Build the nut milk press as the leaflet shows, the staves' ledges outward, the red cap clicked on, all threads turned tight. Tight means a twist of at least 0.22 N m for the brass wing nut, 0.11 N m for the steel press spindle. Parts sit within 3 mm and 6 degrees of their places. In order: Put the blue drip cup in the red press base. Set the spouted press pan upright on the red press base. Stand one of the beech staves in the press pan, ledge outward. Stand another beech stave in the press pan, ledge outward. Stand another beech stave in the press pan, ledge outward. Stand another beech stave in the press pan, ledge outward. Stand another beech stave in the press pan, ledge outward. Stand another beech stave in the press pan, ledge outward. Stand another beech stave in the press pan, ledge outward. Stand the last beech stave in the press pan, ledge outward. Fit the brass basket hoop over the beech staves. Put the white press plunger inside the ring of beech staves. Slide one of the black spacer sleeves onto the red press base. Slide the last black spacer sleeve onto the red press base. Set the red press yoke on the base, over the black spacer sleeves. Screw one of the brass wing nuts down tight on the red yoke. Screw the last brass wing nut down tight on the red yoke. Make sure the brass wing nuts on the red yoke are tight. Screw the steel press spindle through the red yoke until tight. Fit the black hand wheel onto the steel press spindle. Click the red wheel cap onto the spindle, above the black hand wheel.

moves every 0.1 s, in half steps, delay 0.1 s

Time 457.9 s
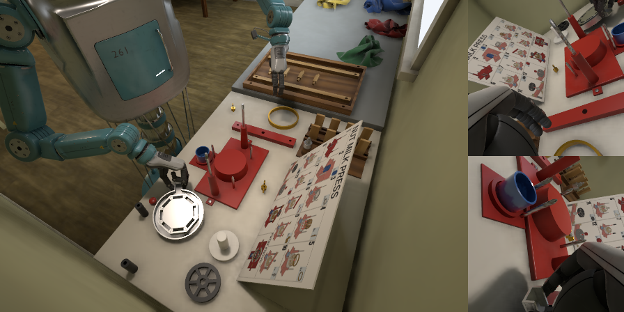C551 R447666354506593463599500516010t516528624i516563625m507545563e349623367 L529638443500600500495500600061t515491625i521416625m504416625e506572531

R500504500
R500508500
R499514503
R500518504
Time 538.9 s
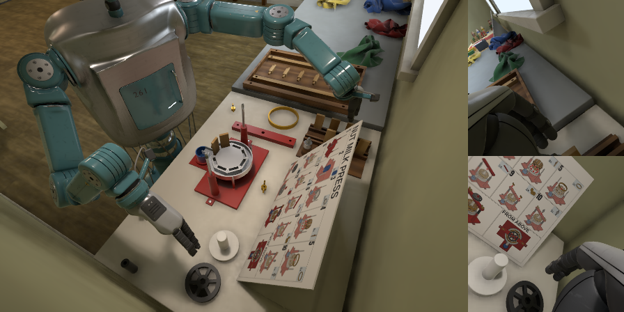C551 R460638305500600500580500440096t515488623i521605625m504606625e386634336 L592646407520597488452500412019t515470625i521436626m504436625e529588451

hold
L500500500500500500500
hold
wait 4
L502506499
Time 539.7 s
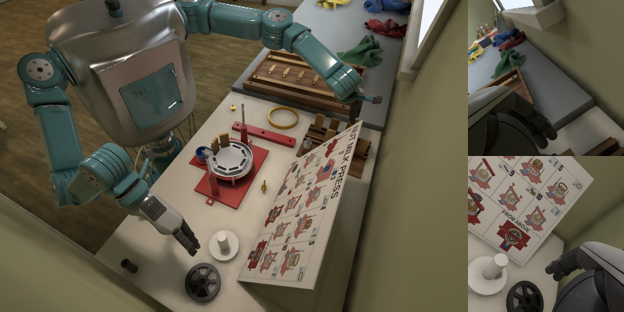C551 R460638305500600500580500440096t515488623i521605625m504606625e386634336 L593647407522597489454500411019t515470625i521436626m504436625e528590448

L500512497
L500522497500502500500
L500528497
L500532500
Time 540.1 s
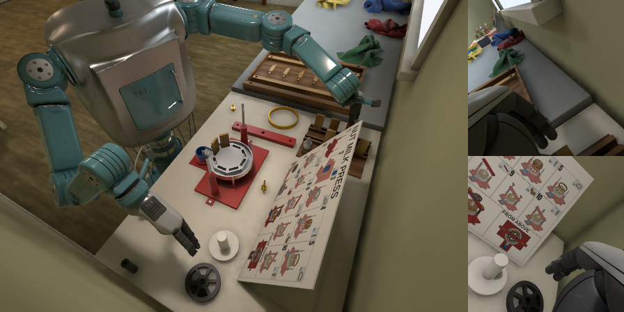C551 R460638305500600500580500440096t515488623i521605625m504606625e386634336 L593650407521597489453500412019t515470625i521436626m504436625e528591447

L500528500
L500520500
L500510500
L500504500
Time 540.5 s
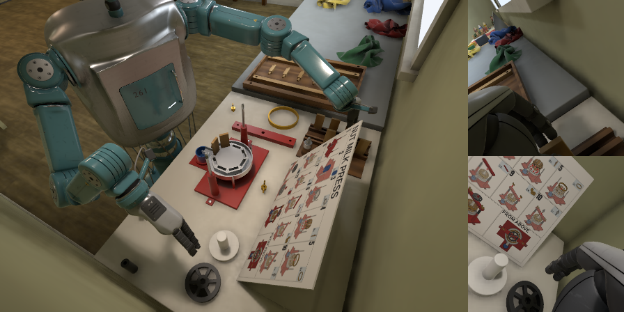C551 R460638305500600500580500440096t515488623i521605625m504606625e386634336 L593655406521597488453500412019t515470625i521436626m504436625e527594446

hold
hold
Lt501495500i500504500m500503500
Lt501493500i500506500m500505500
Li500507500
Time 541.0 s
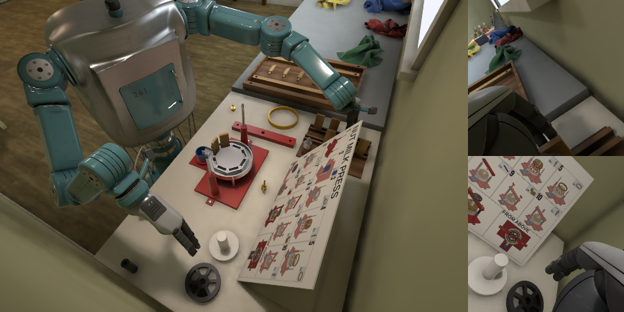C551 R460638305500600500580500440096t515488623i521605625m504606625e386634336 L593656406521597488453500412015t515468625i521438626m504438625e527595446

Lt500494500i500507500m500505500
Lt500495499i500507499m500505500
Lt500499499i500502499m500505500
Lt500496499i500504499m500500499
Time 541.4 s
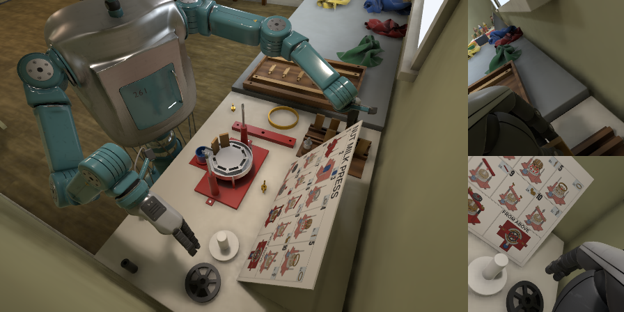C551 R460638305500600500580500440096t515488623i521605625m504606625e386634336 L593656406522597488453500412005t515464625i521444626m504443626e527595446

Lt501490497i499506498m500501499
Lt501484495i499510497m500502498
Lt501484495i499510496m500504498
Li499511496
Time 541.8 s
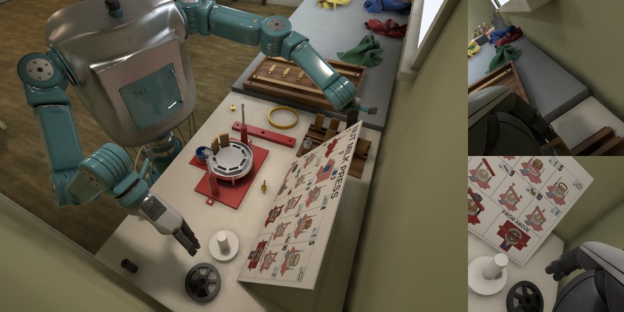C551 R460638305500600500580500440096t515488623i521605625m504606625e386634336 L593656406521597489453500412004t515462625i521445626m504443625e527595446

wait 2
L500490500t502486495
L500476500
L500450500
L499426498500502500500
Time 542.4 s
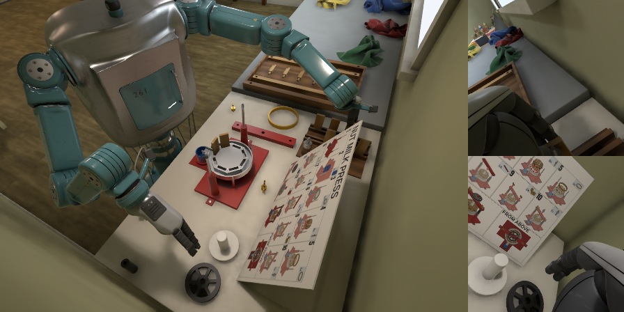C551 R460638305500600500580500440096t515488623i521605625m504606625e386634336 L593654406521597489453500412003t515462625i521445626m504443625e527594447

L493410497500506500500e511448522
L485406496500514500500e513444535
L471422494502530499500e515452556
L455446488502548499500
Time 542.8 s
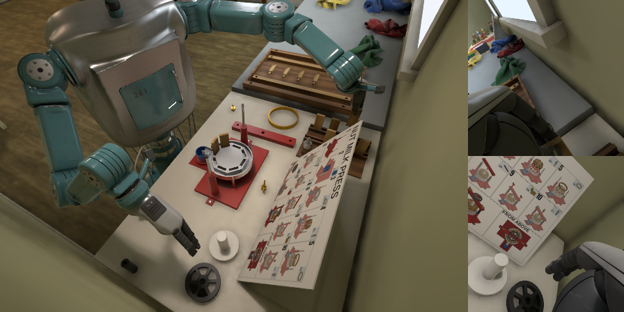C551 R460638305500600500580500440096t515488623i521605625m504606625e386634336 L591636406521597487449500414003t515462625i521445626m504443625e530584452

L437472484502564496500
L424490481502576496500
L419500477500582497500
L418500475500584497500e501496573
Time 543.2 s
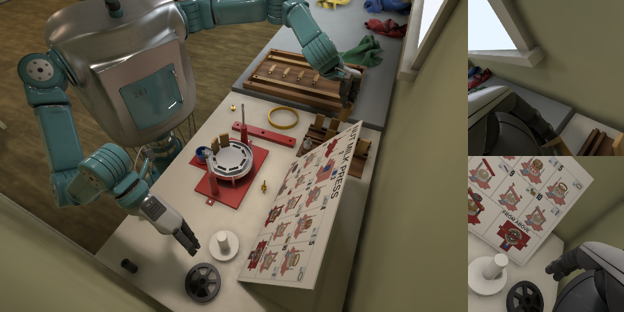C551 R460638305500600500580500440096t515488623i521605625m504606625e386634336 L579628402517597481417503444003t515462625i521445626m504443625e533579469

L418500475499584496500e497498571
L418500475498584497500e495504568
L420502474496584498500e493510559
L420502474498584497500e492508547
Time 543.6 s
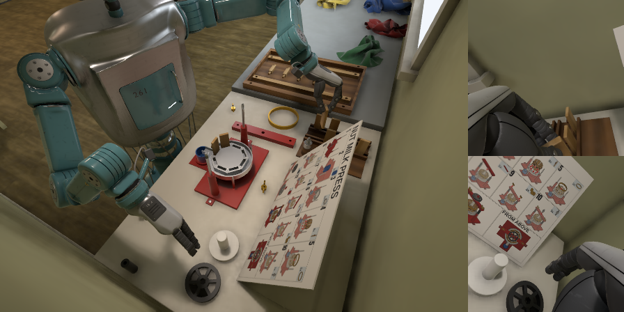C551 R460638305500600500580500440096t515488623i521605625m504606625e386634336 L561628397506596473400506502003t515462625i521445626m504443625e532579484

L419500472496584498500e492506540
L419498472496584498500e493506532
L420500474494584499500e495504524
L421502473494584499500
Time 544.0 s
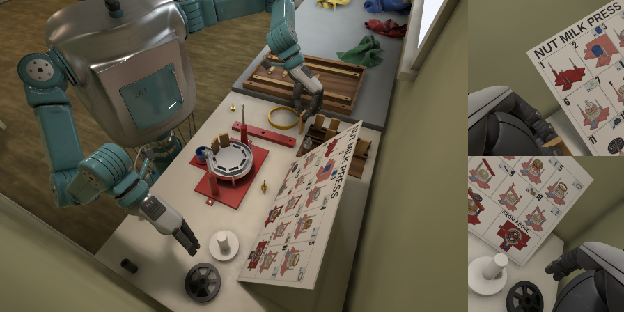C551 R460638305500600500580500440096t515488623i521605625m504606625e386634336 L543628392491596473420509559003t515462625i521445626m504443625e531581493

L420502471496584501500
L422502470494584502500
L422504470494584502500
L421508468494584502500
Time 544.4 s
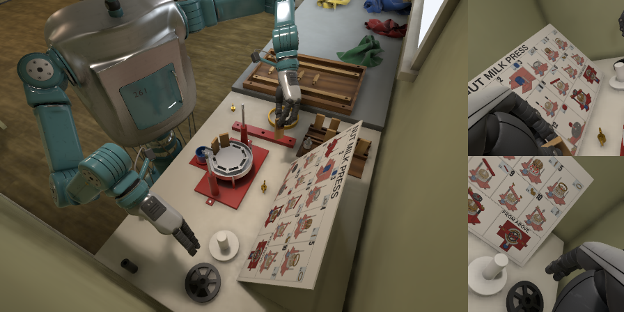C551 R460638305500600500580500440096t515488623i521605625m504606625e386634336 L525629387477595480469512594003t515462625i521445626m504443625e531581492

L418514468495584504500
L418516468495584504500
L417518471496584505500e501532398
L417518471496584505500e491530385
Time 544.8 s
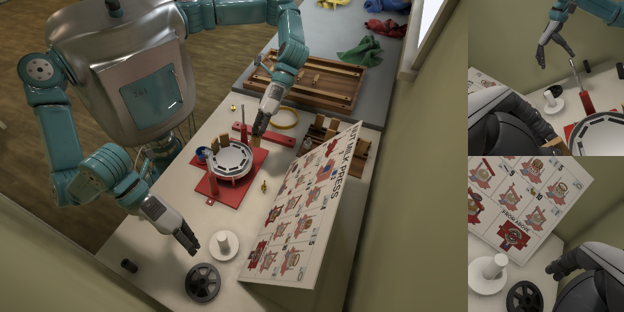C551 R460638305500600500580500440096t515488623i521605625m504606625e386634336 L508631381467594495528515595003t515462625i521445626m504443625e533587477

L417518471496584505500e480528376
L417518471498582504500
L424518473498574504500
L435514478498562504500
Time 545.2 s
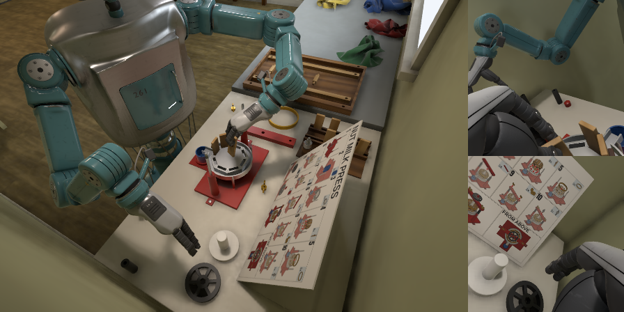C551 R460638305500600500580500440096t515488623i521605625m504606625e386634336 L490635376466593514577519561003t515462625i521445626m504443625e529593451

L455512486500544503500
L473506490500528500500
L488504497500514500500
hold
